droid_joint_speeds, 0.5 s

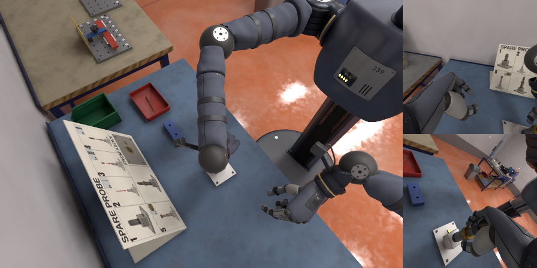R joints 94 17 -109 70 115 -108 -156, 509 -148 960, 0 0 -100, -89 -45 0, 36, tips 15 21 124, 23 72 125, 7 72 125, -10 41 66, -22 39 59. L joints 81 46 -84 126 -142 72 -57, 535 67 1054, 24 -56 -79, -92 -40 0, 13, tips 15 -27 124, 15 -67 126, 7 -43 74, -10 -40 66, -21 -39 60. Torso joints 718. Base. Camera 768 80 1723, -30 -37 -88, -76 65 -1

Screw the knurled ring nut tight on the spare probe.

[-0.01, 0.00, 0.01, -0.02, 0.02, 0.00, 0.05, 0.69, 0.001, 0.000, 0.001, 0.002, -0.015, 0.000, 0.000, -0.003, 0.000, 0.000, -0.002, 0.001, 0.000, 0.000, 0.000, 0.00, 0.00, 0.00, 0.00, 0.00, 0.00, 0.00, 0.86, 0.000, 0.000, 0.000, 0.000, 0.000, 0.000, 0.000, 0.000, 0.000, 0.000, 0.000, 0.000, 0.000, 0.000, 0.000, 0.000, 0.000, 0.000, 0.000]
